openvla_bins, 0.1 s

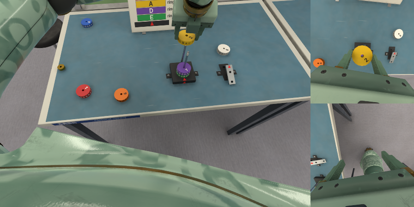R 472 48 372, 0 44 90, 35 84 -41, 110. L 104 -225 490, 2 14 99, 100 6 -3, 56. Base. Head 12 64. Camera 543, 0 -43 -90

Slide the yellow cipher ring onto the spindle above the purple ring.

128 128 128 128 128 128 255 131 129 131 128 123 119 107 128 128 128 128 128
